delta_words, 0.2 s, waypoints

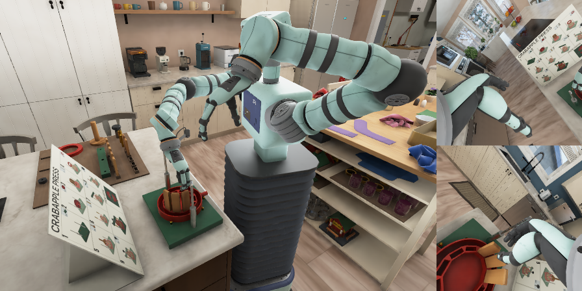R -114 482 605, -3 100 0, 51 1 -86, 22, tips 13 22 105, 18 57 105, 4 56 105. L 7 221 471, 0 100 0, 78 0 63, 81, tips 13 10 103, 18 -89 104, 3 -90 105. Base. Camera 644, 0 49 87, 100 -1 0

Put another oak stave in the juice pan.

R left 30 up 18 away 18 cw 8 tipright 1t500500500i500500500m500500500 L right 0 cw 1 B500500499
